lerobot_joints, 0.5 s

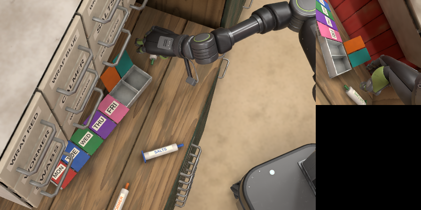R joints 107 108 76 113 36 64 -133, 438 -517 98, 8 -40 -91, 79 -53 31, 41, tips 16 21 113, 25 78 114, 6 78 114, -12 46 64, -26 44 58. Torso joints 729. Camera 692 131 1482, -14 -33 -93, -92 40 0
{"j1.pos": 107.4, "j2.pos": 107.9, "j3.pos": 75.7, "j4.pos": 113.3, "j5.pos": 36.0, "j6.pos": 64.2, "j7.pos": -133.3, "grip.pos": 49, "thumb_x.pos": 16.1, "thumb_y.pos": 21.1, "thumb_z.pos": 113.0, "index_x.pos": 25.3, "index_y.pos": 78.2, "index_z.pos": 113.9, "middle_x.pos": 6.4, "middle_y.pos": 78.4, "middle_z.pos": 114.0, "ring_x.pos": -12.2, "ring_y.pos": 45.9, "ring_z.pos": 63.7, "little_x.pos": -26.1, "little_y.pos": 44.0, "little_z.pos": 57.8, "t1.pos": 728.9}

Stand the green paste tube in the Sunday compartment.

{"j1.pos": 106.5, "j2.pos": 102.8, "j3.pos": 76.3, "j4.pos": 99.6, "j5.pos": 51.5, "j6.pos": 69.8, "j7.pos": -150.5, "grip.pos": 49, "thumb_x.pos": 16.2, "thumb_y.pos": 20.9, "thumb_z.pos": 113.1, "index_x.pos": 25.2, "index_y.pos": 78.7, "index_z.pos": 113.9, "middle_x.pos": 6.4, "middle_y.pos": 78.5, "middle_z.pos": 114.0, "ring_x.pos": -12.2, "ring_y.pos": 45.8, "ring_z.pos": 63.7, "little_x.pos": -26.0, "little_y.pos": 44.0, "little_z.pos": 57.7, "t1.pos": 728.9}
